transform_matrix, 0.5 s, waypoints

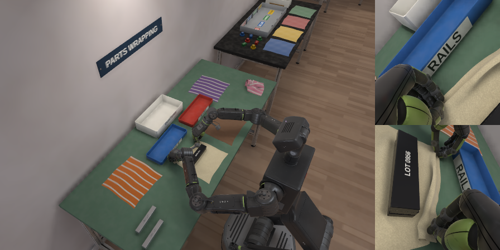R 592 -129 15, 0 0 -100, 50 87 0, 0, tips 13 53 121, 21 50 126, 2 47 125, -13 47 122, -28 49 109. L 625 80 14, 1 0 -100, -95 31 -1, 0, tips 17 -50 117, 21 -63 123, 4 -63 123, -12 -68 121, -27 -70 110. Base. Camera 30 890 1407, 37 -58 -73, -85 -53 -1
right matrix: -0.865 0.501 -0.003 0.592 0.501 0.865 0.001 -0.129 0.003 -0.001 -1.000 0.015; gripper: 0.000; thumb: 0.013 0.053 0.121; index: 0.021 0.050 0.126; middle: 0.002 0.047 0.125; ring: -0.013 0.047 0.122; little: -0.028 0.049 0.109
left matrix: -0.313 -0.950 0.008 0.625 -0.950 0.313 -0.003 0.080 0.000 -0.009 -1.000 0.014; gripper: 0.000; thumb: 0.017 -0.050 0.117; index: 0.021 -0.063 0.123; middle: 0.004 -0.063 0.123; ring: -0.012 -0.068 0.121; little: -0.027 -0.070 0.110
base: 0.000 0.000 0.000

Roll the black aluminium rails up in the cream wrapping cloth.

right matrix: -0.865 0.501 0.005 0.618 0.501 0.865 0.001 -0.130 -0.004 0.003 -1.000 0.014; thumb: 0.019 0.076 0.108; index: 0.019 0.031 0.116; middle: 0.005 0.039 0.120; little: -0.028 0.048 0.109
left matrix: -0.314 -0.949 0.010 0.625 -0.950 0.314 -0.003 0.080 0.000 -0.010 -1.000 0.012; gripper: 0.030; thumb: 0.015 -0.024 0.125; index: 0.021 -0.069 0.125; middle: 0.004 -0.069 0.125; ring: -0.012 -0.069 0.121; little: -0.027 -0.072 0.109
